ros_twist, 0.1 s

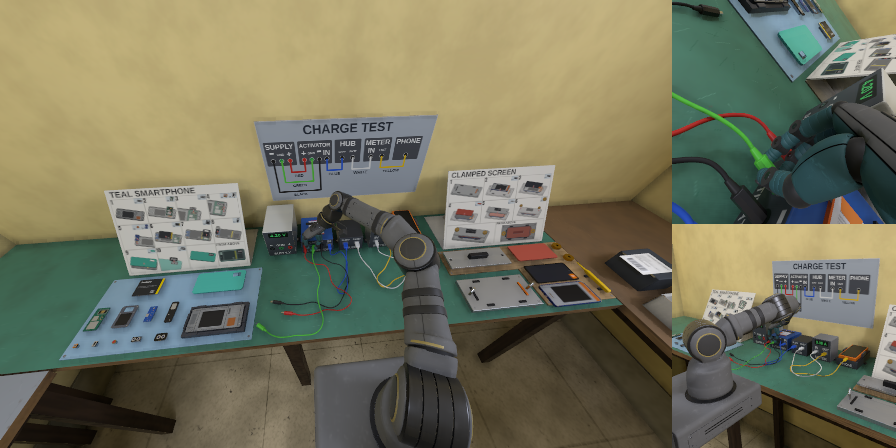R 567 180 49, 2 0 -100, -9 100 0, 5, tips 18 32 103, 22 51 106, 4 48 105. Base. Head -6 44. Camera 18 151 690, 72 -7 -69, -10 -99 0

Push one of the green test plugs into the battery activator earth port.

twist: {linear: {x: -0.004, y: 0.001, z: -0.002}, angular: {x: 0.00, y: 0.00, z: 0.00}}
gripper: {position: 0.000}
thumb: {thumb_x: -0.013, thumb_y: 0.003, thumb_z: -0.002}
index: {index_x: 0.000, index_y: 0.000, index_z: 0.000}
middle: {middle_x: 0.000, middle_y: 0.000, middle_z: 0.000}
cmd_vel: {linear: {x: 0.000, y: 0.000}, angular: {z: 0.00}}
head: {pan: 0.00, tilt: 0.00}
